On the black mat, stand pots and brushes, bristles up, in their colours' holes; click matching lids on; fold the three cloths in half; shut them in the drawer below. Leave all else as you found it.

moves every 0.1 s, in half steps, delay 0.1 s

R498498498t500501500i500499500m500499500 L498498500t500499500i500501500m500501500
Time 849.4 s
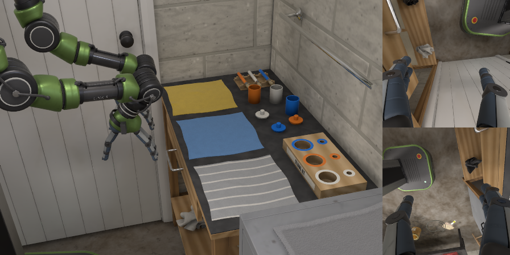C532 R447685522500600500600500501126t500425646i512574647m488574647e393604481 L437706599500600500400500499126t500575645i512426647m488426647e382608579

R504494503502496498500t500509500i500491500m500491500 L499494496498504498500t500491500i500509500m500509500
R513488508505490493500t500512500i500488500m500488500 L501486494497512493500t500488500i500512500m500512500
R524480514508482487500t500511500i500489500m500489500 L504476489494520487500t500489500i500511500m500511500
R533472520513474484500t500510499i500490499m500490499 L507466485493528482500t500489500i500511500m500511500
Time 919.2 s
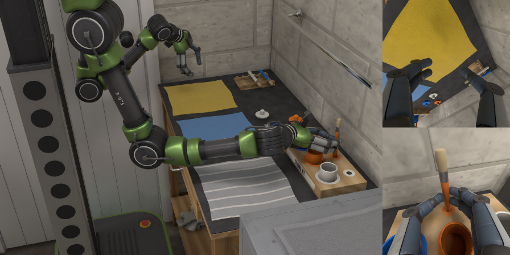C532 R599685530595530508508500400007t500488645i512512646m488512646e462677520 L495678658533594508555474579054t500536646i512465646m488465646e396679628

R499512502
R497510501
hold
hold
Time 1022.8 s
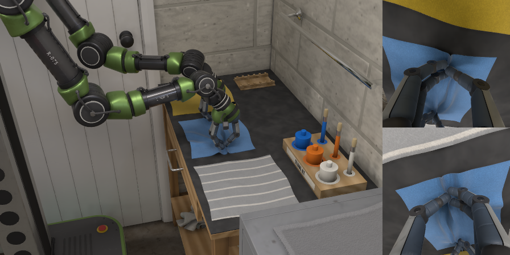C532 R520702559499600500400499497000t500500643i512511646m488512642e422645529 L511703601499600499595501531000t500506641i512494643m488499645e411639615

R501470498 L499470502
R501470498 L499470502m500520489
R500472500 L501472503i500511495
R502474501 L501474503
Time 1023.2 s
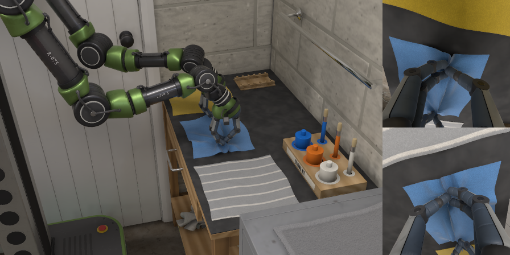C532 R521698559499600500400499497000t500500643i512511646m488512642e422645529 L511698601499600500595501531000t500506641i512494643m488499645e411639615

R502478501 L501476503
R501482498 L499480502
R499486497 L499484502
R498490499
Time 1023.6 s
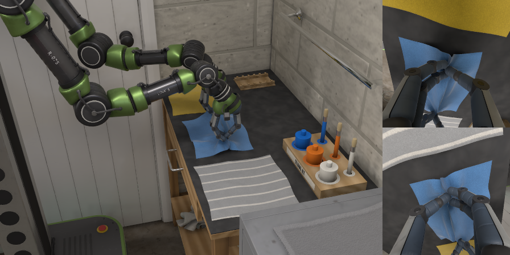C532 R521694559499600500400499497000t500500643i512511646m488512642e423645530 L512694602499600500595501531000t500506641i512494643m488499645e411639615

R498494499
hold
hold
hold
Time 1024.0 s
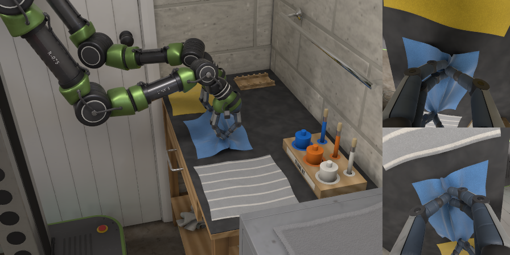C532 R521693559499600500400499497000t500500643i512511646m488512642e423645530 L512694602499600500595501531000t500506641i512494643m488499645e411639615

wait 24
R488492497 L489492500
R478484495 L478482495
R466472492500502500500 L466472492
R458464491 L456464490
R452460491 L450460490500502500500
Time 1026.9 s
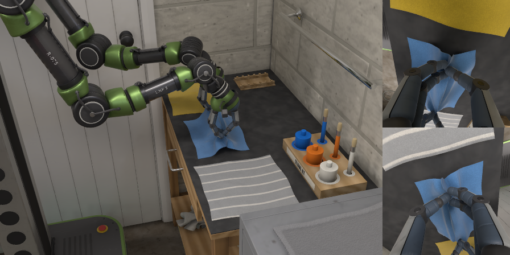C532 R518690558499600500400499497000t500500643i512511646m488512642e419646528 L509691601499600500595501531000t500506641i512494643m488499645e408641615

R450460490500502500500 L448458489
R450458490 L450458490
R450458490 L450458490500500500500
R450458490500502500500 L451458488
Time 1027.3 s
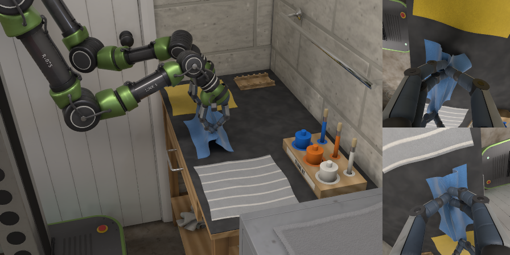C532 R510683557499600500400499498000t500500643i512511646m488512642e413648526 L501684599499600500595501530000t500506641i512494643m488499645e401644616

R450458490 L449458487
R450458490 L451458488
R450458490499502502500 L450460490
R454462491 L454462490500500500500
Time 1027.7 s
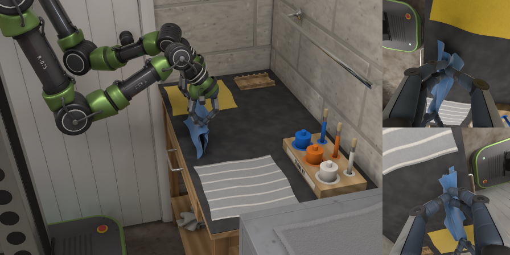C532 R502676555500600500400500499000t500500643i512511646m488512642e408650525 L492676597500600500595501530000t500506641i512494643m488499645e396646616

R460466492500502500500 L458466491
R467472495500502500500 L468472493
R474478495 L474478495
L484486497502500501500
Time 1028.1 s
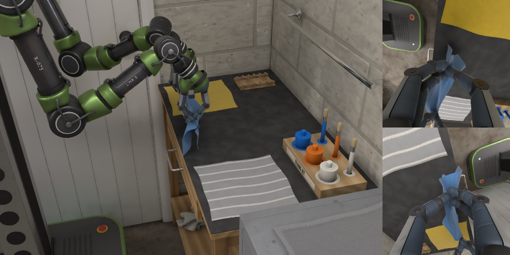C532 R496671554500600500400500500000t500500643i512511646m488512642e405650524 L487671595500600499595500530000t500506641i512494643m488500645e393647616

hold
hold
R498498499
hold
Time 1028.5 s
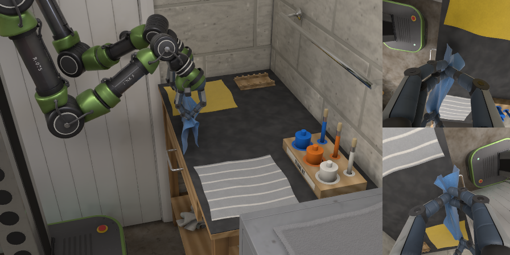C532 R494670554500600500400500500000t500500643i512511646m488512642e404650523 L485670595500600500595500530000t500506641i512494643m488500645e393647616

hold
hold
hold
hold
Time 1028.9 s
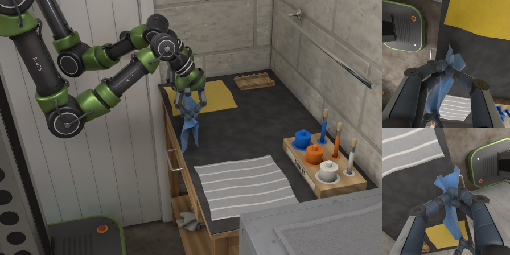C532 R494670554500600500400500500000t500500643i512511646m488512642e404650523 L485670595499600500595500530000t500506641i512494643m488500645e393647616

hold
hold
hold
hold
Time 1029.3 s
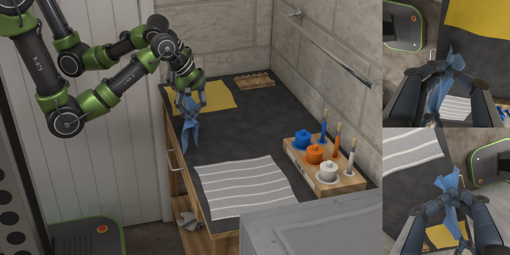C532 R494670554500600500400500500000t500500643i512511646m488512642e404650524 L485670595499600500595500530000t500506641i512494643m488500645e393647616

hold
hold
hold
hold
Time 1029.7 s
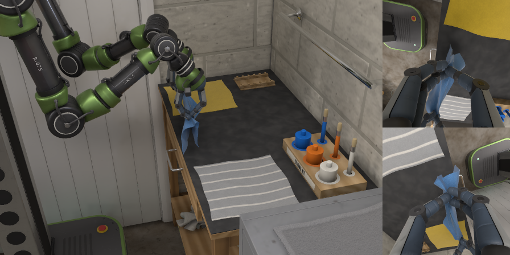C532 R494670554500600500400500500000t500500643i512511646m488512642e404650524 L485670595499600500595500530000t500506641i512494643m488500645e393647616

hold
hold
R504506502 L504506502
R510514502 L509514504
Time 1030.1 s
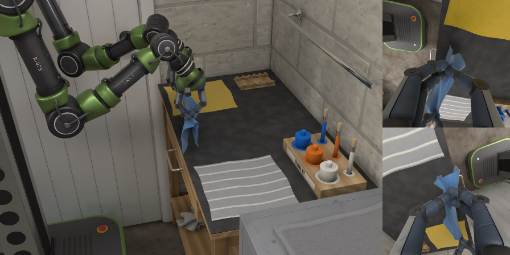C532 R494670554500600500400500500000t500500643i512511646m488512642e404650524 L485670595499600500595500530000t500506641i512494643m488500645e393647616

R517526505 L517526505
R524534506 L524534506
R527538507 L527538507
R529538508 L529540508
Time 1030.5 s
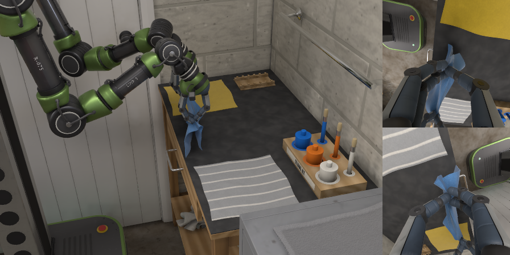C532 R497675554499600500400499501000t500500643i512511646m488512642e405650524 L488675596499600500595501530000t500506641i512494643m488500645e394647616

R529536508 L529538508
R532536507 L531536509
R536534508 L535532510
R537530509 L537530509
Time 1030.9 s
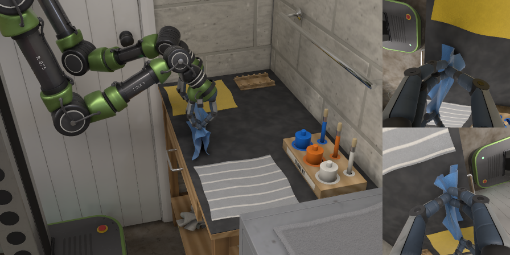C532 R504682556499600500400499500000t500500643i512511646m488512642e409649525 L495682597499600500595501530000t500506641i512494643m488500645e397645616

R539526510 L539528510
R539526510 L541526511
R542524509 L541526511
R542524509 L541524511
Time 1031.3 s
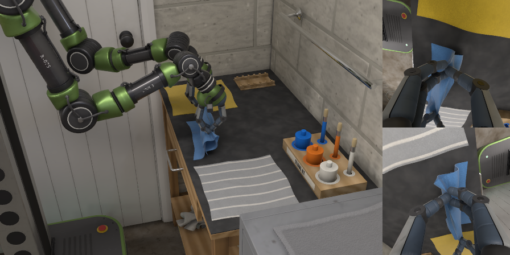C532 R511687557499600500400499500000t500500643i512511646m488512642e414648527 L502687599499600500595501530000t500506641i512494643m488500645e403643615

R542524509 L541524511
R541524511 L541524511
R541524511 L541524511
R542524509 L541524511
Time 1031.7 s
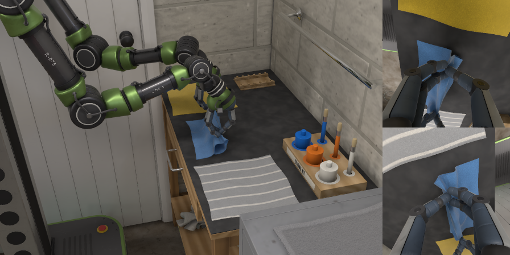C532 R519691559499600500400499500000t500500643i512511646m488512642e421646529 L509692600499600500595501530000t500506641i512494643m488500645e409640615

R542524509 L541524511
R542524509 L541524511
R541524511 L543524512
R539524510 L541524511
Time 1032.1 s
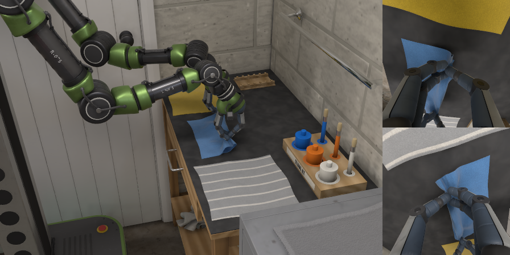C532 R526696561499600500400499500000t500500643i512511646m488512642e427643531 L517696602499600500595501530000t500506641i512494643m488500645e416636615

R537522509 L537522509
R532520507 L534518508
R527514507 L526514506
R519510506 L519510506
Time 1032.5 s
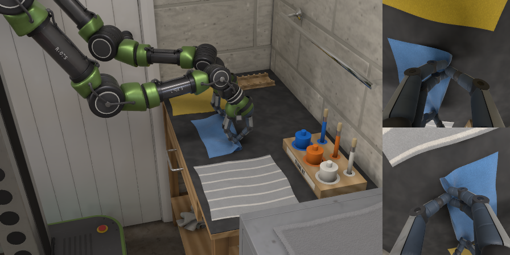C532 R532700562499600500400499500000t500500643i512511646m488512642e433640533 L523700603499600500595501530000t500506641i512494643m488500645e423631614

R510504502
R504502502 L503500503
hold
hold
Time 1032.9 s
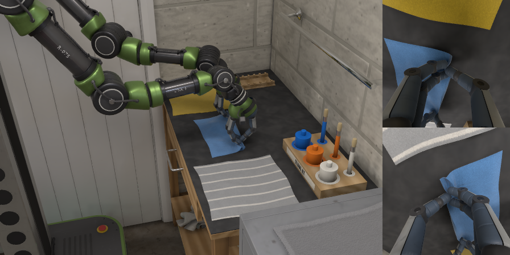C532 R534701563500600500400500500000t500500643i512511646m488512642e435639534 L525701604499600500595500530000t500506641i512494643m488500645e424630614

hold
R498498499t500518488i500479491m500494498 Lt500485492i500509496m500516491
Rt500503496i500491496m500500501 Lt500497498i500499500m500502497
Rt500485502i500505500m500506504 Lt500511503i500489503m500485501
Rt500478503i500510501m500508504 Lt500516504i500485503m500481501
Rt500477503i500513501m500508503 Lt500517504i500486503m500479501
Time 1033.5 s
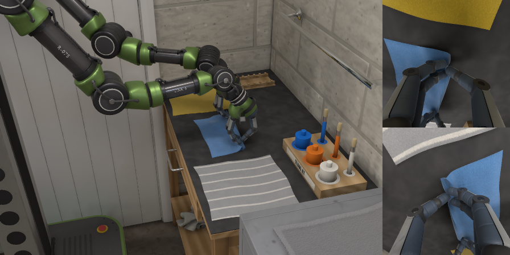C532 R534701563500600500400500500002t500494643i512511645m488515645e435639534 L525701604499600500595500530001t500510642i512489644m488494645e424630614

Rt500487501i500508501 Lt500509502i500492502m500488501
Rt500496500m500502500 Li500497501m500495501
hold
Rt500501500
Lm500501500
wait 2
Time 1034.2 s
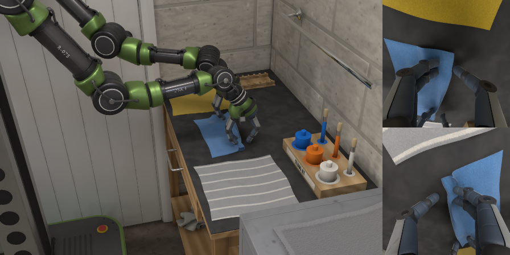C532 R534701563500600500400500500026t500478645i512521647m488521646e435639534 L525701604499600500595500530026t500522645i512479647m488479647e424630614

R497480503t500491500i500509500m500509500 L497482501t500509500i500491500m500491500
R495464507 L495466507
R487454527500498500500 L487456525500498500500
R475458548500494500500 L476458546500494500500
R467468569500492500500 L466470566500490500500
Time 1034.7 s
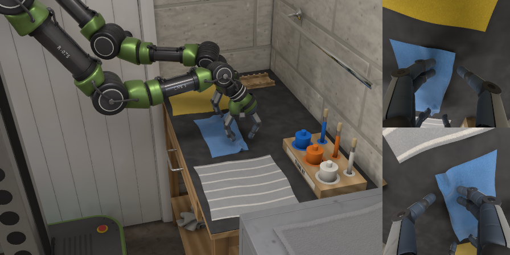C532 R533696565500600500400500500043t500469645i512529647m488529646e434639535 L524696606500600500595500531043t500531645i512471647m488471647e421632616

R461480577500490500500 L461482577500490500500
R459490582499490502500 L458490584500488500500
R458494584499490502500 L458494584499488502500
R457494586500490500500 L459494582499488502500
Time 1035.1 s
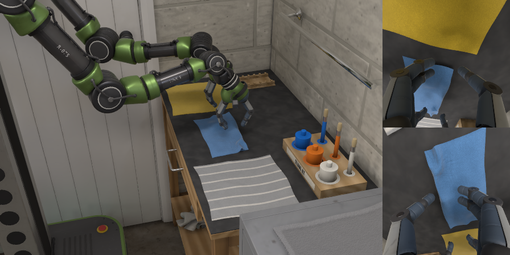C532 R527693578499600500400499494044t500469645i512530647m488530646e432639539 L518693619500600500593500537044t500531645i512470647m488470647e414638621

R456494584500490500500 L461496583499490502500
R456492584502490501500 L459496582500490500500
R456492584502490501500 L459494582500488500500
R458494584502490501500 L459494583500488500500
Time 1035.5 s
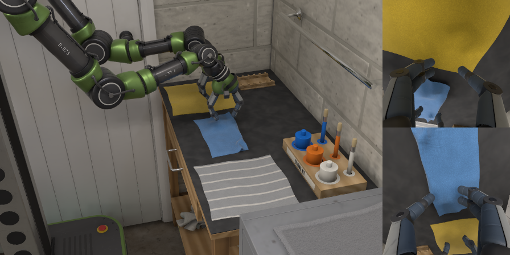C532 R521692591499600500401499489044t500469645i512530647m488530646e430639543 L512692632499600499591501542044t500531645i512470647m488470647e410640625

R458494584500490500500 L459494582502488501500
R459494582500490500500 L459494582502488501500
R457494582499490502500 L459496582500488500500
R457496582500492500500 L459498582499490502500
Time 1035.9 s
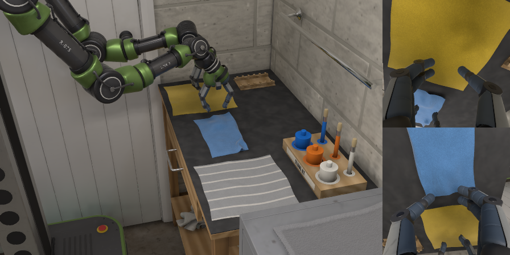C532 R514691605499600500401499483044t500469645i512530647m488530646e429637549 L505691646499600499587501548044t500531645i512470647m488470647e404643629

R457500582500492500500 L458502580499490502500
R455510581 L459510578
R457520575502496501500 L460522574
R464534561 L466536561502498501500
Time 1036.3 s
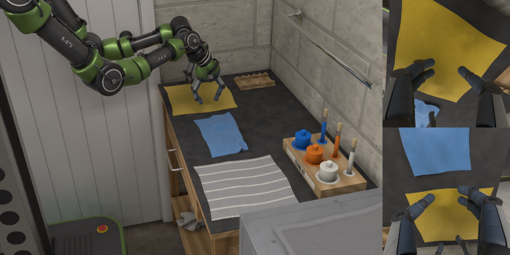C532 R507691620499600499402499479044t500469645i512530647m488530646e428635555 L498692660499600499584502553044t500531645i512470647m488470647e400644633

R472542545 L472544545
R483540525 L484540523
R492532510 L492530510
R495522502 L496522500
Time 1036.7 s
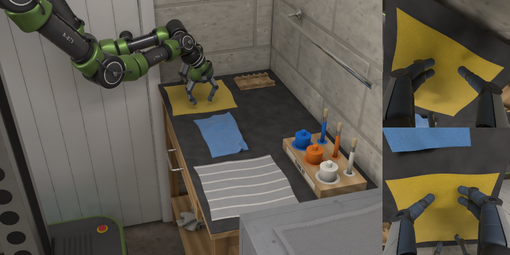C532 R501698629498600499403498478044t500469645i512530647m488530646e428632561 L494699669498600499584502554044t500531645i512470647m488470647e397645635

R496516498 L499514497
L499508497
hold
hold
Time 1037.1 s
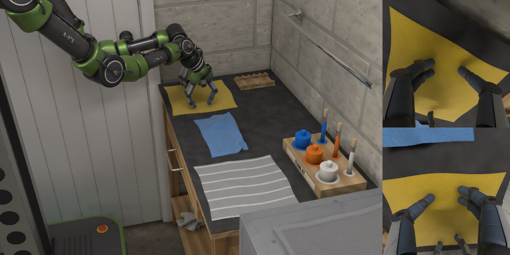C532 R501701629498600500403498478044t500469645i512530647m488530646e428632561 L493702670498600499584502554044t500531645i512470647m488470647e397646635

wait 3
R500498496 L498496495
hold
hold
L499498497
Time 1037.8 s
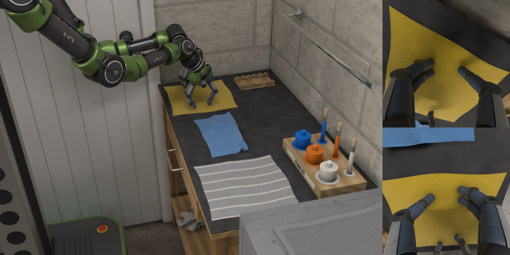C532 R501702629498600500403498478044t500469645i512530647m488530646e428632561 L493702669498600499584502554044t500531645i512470647m488470647e396646635

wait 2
R499500497 L498500499
R497502497 L498502499
R497504497 L498504499
R497506497 L498506499
R499506497 L499506497
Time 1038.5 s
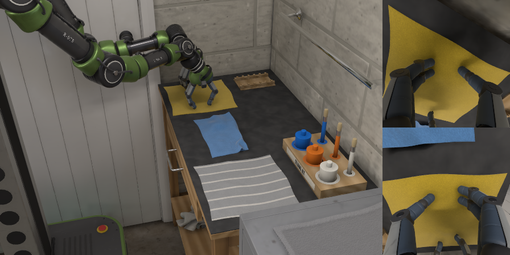C532 R501702629498600500403498478044t500469645i512530647m488530646e428632561 L493703669498600499584502554044t500531645i512470647m488470647e397646635

R499506497 L499506497
R499506497 L499506497
R499508497
hold
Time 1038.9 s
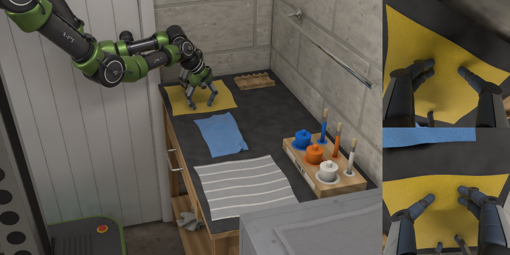C532 R501703629499600500403499478044t500469645i512530647m488530646e428632561 L493703669499600500584501554044t500531645i512470647m488470647e397646635

Lt500500501
hold
Ri500499500
Rt500499501
hold
Rt500498501i500498500 Lm500501500
hold
Rt500503500i500495500m500496500 Lt500496500i500504500m500505500
Rt500504500 Lt500495500i500505500
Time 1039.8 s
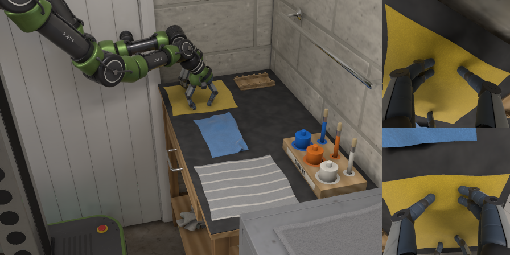C532 R501703629499600500402499478043t500470645i512531647m488530646e428632561 L494703669499600500584501554043t500530646i512470647m488470647e397646635

R497506497t500505500m500496500 Li500505500m500505500
Ri500499500m500496500 Lt500495500i500505500m500506500
Rt500499500m500496500 Lt500499500i500505500
Rt500499500m500496500 Li500505500m500501500
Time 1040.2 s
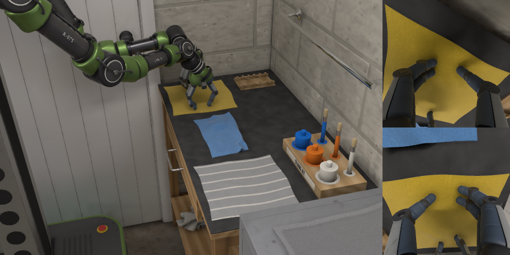C532 R502703629499600500402499478039t500471646i512530647m488526646e429631561 L494703669499600500584501554038t500529646i512475647m488471647e397645635

R494506498m500496500 Li500505500
Rm500496500 L497504497i500505500
Rm500496500 Li500505500
Rm500496500 Li500505500
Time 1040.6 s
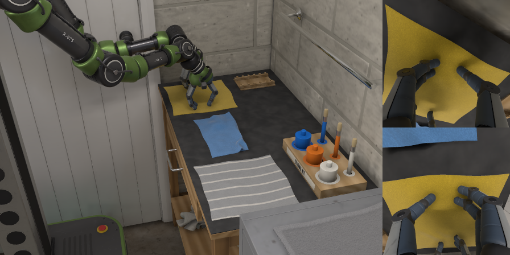C532 R502703629499600500402499478037t500471645i512530647m488520646e428632561 L494703669499600500584501554035t500529646i512481647m488472647e397646635

Rm500496500 L497506497i500505500
Rm500496500 Li500505500
Rm500496500 Li500505500
Rm500496500 Li500505500
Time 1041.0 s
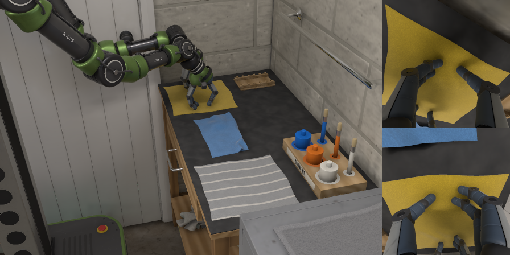C532 R501703629499600500402499478035t500471645i512530647m488516646e428632561 L494703669499600500584501554033t500529646i512487647m488472647e397646635

R497508497m500496500 Li500505500
Rm500496500 Li500505500
Rm500496500 Li500506500
R494506498m500496500
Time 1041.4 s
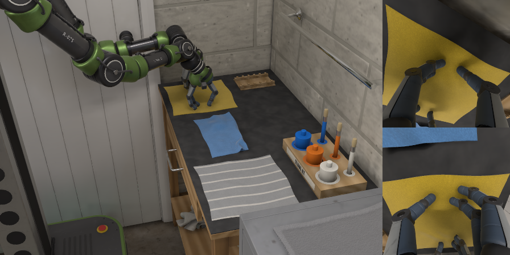C532 R502703629499600500402499478033t500471645i512530647m488512646e429631561 L494703669499600500584501554031t500529646i512491647m488472647e397646635

Rm500495500 Lt500493499i500505498m500505499
Rm500495500 Lt500482494i500513493m500514496
R497508497m500495500 L500504500t500473489i500521489m500522493
Rm500495500 L498502499t500473488i500521489m500521492
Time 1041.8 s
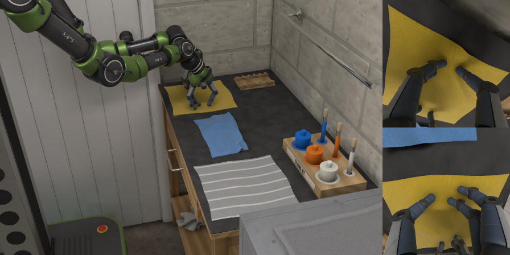C532 R501703629499600500402499478031t500470645i512530647m488508647e428632561 L493703669498600500584501554021t500524645i512495646m488477646e397646635

Rt500501500i500499500m500499500 L498500499t500482492i500514493m500517494
R497506497t500512497i500491498m500491496 L498502499t500487495i500514494m500509497
Rt500523492i500483495m500484491 L498504499m500505500
Rt500529488i500477493m500479488 Lt500487494i500516492m500505499
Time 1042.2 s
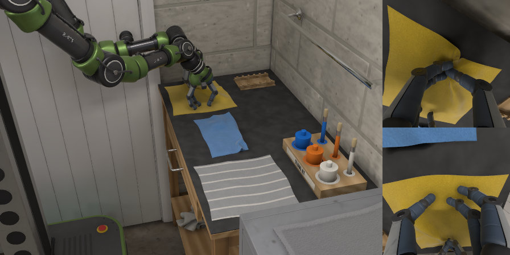C532 R501703629499600500403499478023t500474644i512526646m488503645e428632561 L493704669498600499584502554000t500507639i512504642m488496640e397646635

Rt500523490i500481494m500483491 L498502499i500516492m500506499
R496500498t500514494i500487496m500487494 Lt500486493m500506498
Rt500511496i500493498m500486494 L499504497t500485493m500506498
R499498497t500491508i500508507m500506505 L498498499t500484492m500506497
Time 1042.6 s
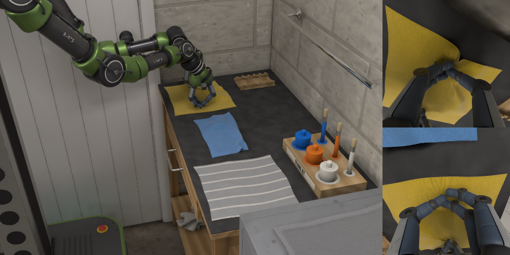C532 R501704629498600500403498478000t500493638i512506640m488494641e428632561 L493704669498600499584502554000t500508640i512505643m488497641e397646635

R501498498i500508507 Lm500507497
Rt500494506i500506506
Rt500499503i500500502 Lt500484491
Rt500502501i500498501 Lm500507497
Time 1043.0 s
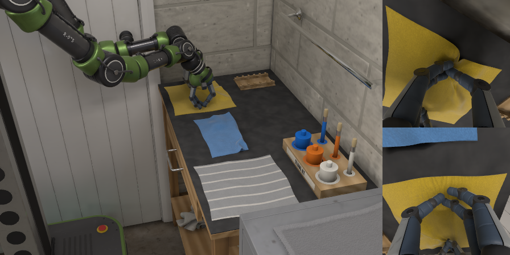C532 R502703629499600500403499478000t500488644i512510645m488497645e429632561 L493704669498600499584502554000t500507641i512505644m488498641e397646635

Rt500495501i500505501m500517501
R497498497t500485501i500516501m500527501
R497492497t500474500i500527500m500534500
R499490497500504500500t500472499i500528499m500531498 Lt500483491
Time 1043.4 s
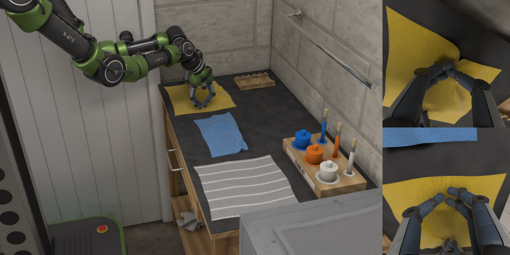C532 R501703629498600500403498478015t500483645i512516646m488515646e428632561 L493704669498600499584502554000t500507641i512505644m488498641e397646635

R501488498500506500500t500477498i500517499m500515499
R501490498500508500500t500496500i500502500m500502500
R502492496500508500500t500506501i500495501 Li500516490
R502496496500510500500t500509501m500496501 Lm500508496
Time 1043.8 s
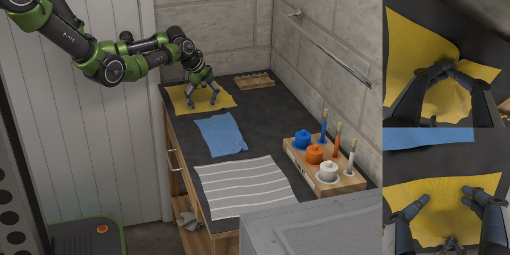C532 R502702629498600500402498480060t500459644i512537646m488535645e428632561 L493704669498600499584502554000t500507641i512505644m488498641e397646635

R502498496500510500500 L499500497
R502502496500510500500
R502502496500508500500i500499500
R502502496500508500500
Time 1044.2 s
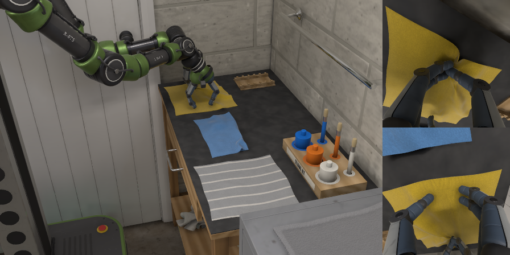C532 R502702628498600500401498486047t500467645i512532647m488532646e429631562 L493704669498600499584502554000t500507641i512505644m488498641e396646635

R501502498
hold
hold
R499498497
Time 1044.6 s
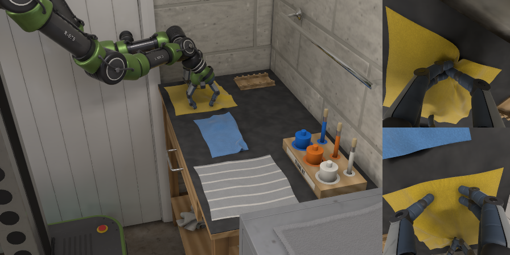C532 R502702628498600500401498490047t500467645i512531647m488532646e429630563 L493704669498600499584502554000t500507641i512505644m488498641e397646635

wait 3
R499502497499500497500
R499506497
R499508497
R499508497
